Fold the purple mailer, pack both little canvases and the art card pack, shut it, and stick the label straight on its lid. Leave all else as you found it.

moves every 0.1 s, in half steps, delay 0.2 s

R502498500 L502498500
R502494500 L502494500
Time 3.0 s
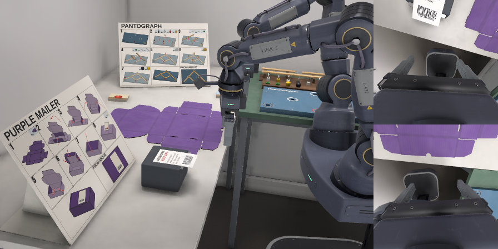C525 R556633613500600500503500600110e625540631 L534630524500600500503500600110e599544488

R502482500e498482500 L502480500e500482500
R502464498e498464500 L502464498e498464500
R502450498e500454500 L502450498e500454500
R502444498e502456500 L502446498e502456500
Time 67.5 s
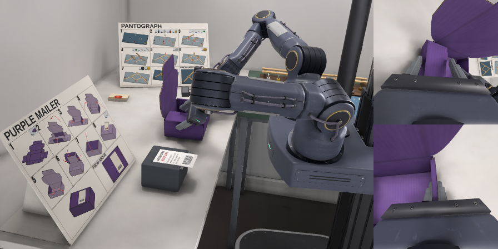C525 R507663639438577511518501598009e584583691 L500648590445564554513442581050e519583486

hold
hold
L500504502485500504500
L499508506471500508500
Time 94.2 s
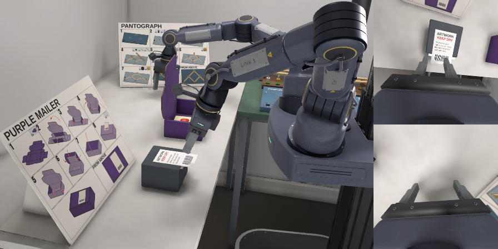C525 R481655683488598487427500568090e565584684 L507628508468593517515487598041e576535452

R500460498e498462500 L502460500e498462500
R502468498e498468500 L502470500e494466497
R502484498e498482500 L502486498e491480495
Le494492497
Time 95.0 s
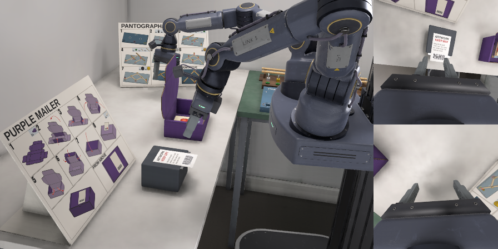C525 R481648683488598487427500568090e565575684 L507620508468593517515487598041e575526452

B503502506
B509505518
B515509532
B521513545
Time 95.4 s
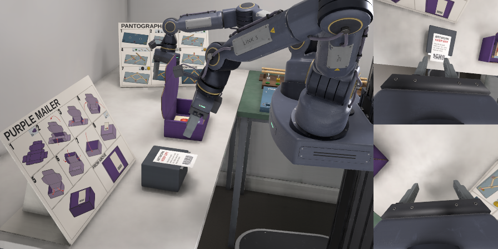C525 R479647681488598487426500567090e560575682 L507620507467593516513487598041e576526450

B526517555
B529519564
L502498498 B532522572
B534523574
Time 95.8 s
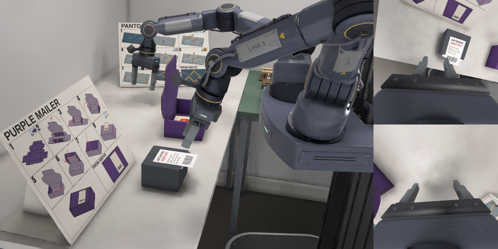C525 R448648649491598485416500554090e530575665 L505620482465593511496487599041e583526439

B534523575
B534522574
B531520568
B528519562
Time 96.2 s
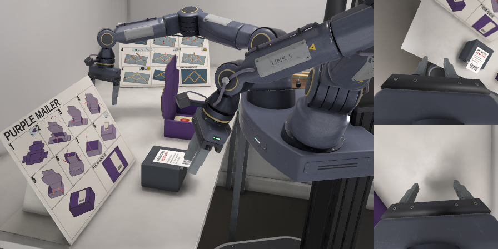C525 R421648606494598484407500536090e495575635 L509620454464593504477487597041e595526425

B524516553
B518511539
B512507526
B506504512
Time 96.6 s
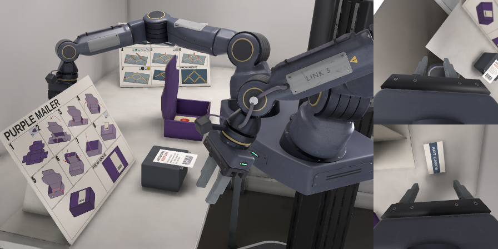C525 R404647565497599483402500520090e474575608 L518620430464593498461487591041e606526418

hold
hold
hold
hold
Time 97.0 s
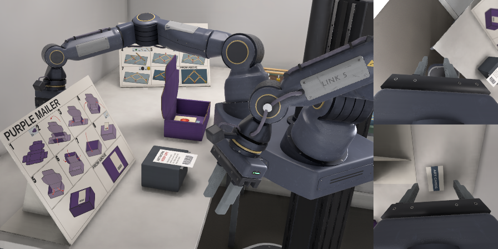C525 R402647557497599483401500516090e471575604 L520620426464593496458487590041e608526416

hold
R502498500
hold
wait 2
R502520500
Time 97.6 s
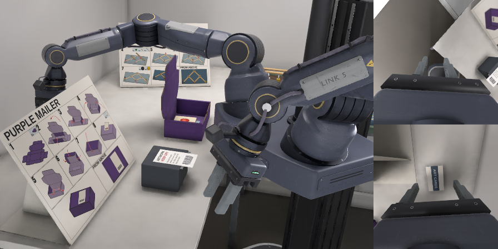C525 R402647557497598483401500516090e471575604 L519620426464593496458487590041e608526416

R504542499
R504554499
R504550499
R504546499
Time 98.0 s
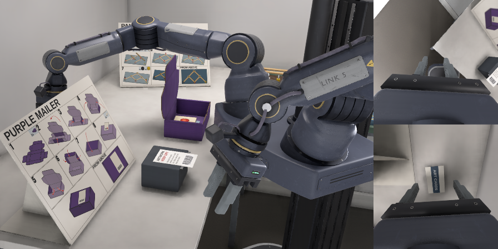C525 R402655557498598483401500516090e471579604 L519620426464593496458487590041e608526416

R502540500500500500486
R502528502
R502516500
hold
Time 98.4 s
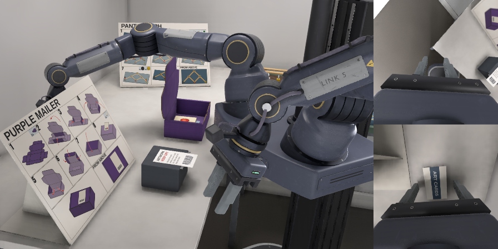C525 R403664557498598483401501516090e470583603 L519620426464593496458487590041e608526416

hold
R500498500500500502475
hold
hold
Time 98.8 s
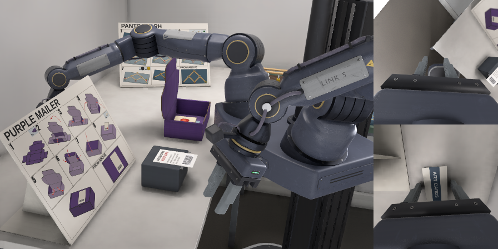C525 R402665557497598483401500516062e470584603 L519620426464593496458487590041e608526416

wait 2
R502498500500500500493
R502496500500500500504
R502484500e502498502
R502466500e501486504
R502434500e503468507
